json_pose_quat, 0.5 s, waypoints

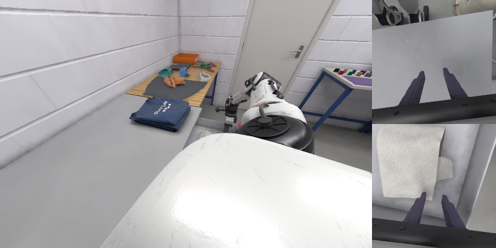R 159 -749 715, -2 7 -100, 18 -98 -7, 42. L 399 286 969, 0 0 -100, -14 99 0, 50. Base. Head -62 40. Camera 110 -75 1337, 36 -68 -64, -88 -47 0
{"right": {"position": [0.159, -0.749, 0.715], "rotation": [0.037, -0.995, -0.091, 0.004], "gripper": 0.042}, "left": {"position": [0.399, 0.286, 0.969], "rotation": [0.001, 0.070, -0.998, 0.000], "gripper": 0.050}, "base": [0.000, 0.000, 0.000], "head": [-1.083, 0.700]}

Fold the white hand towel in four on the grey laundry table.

{"right": {"position": [0.159, -0.739, 0.705], "rotation": [0.036, -0.995, -0.092, 0.005]}}
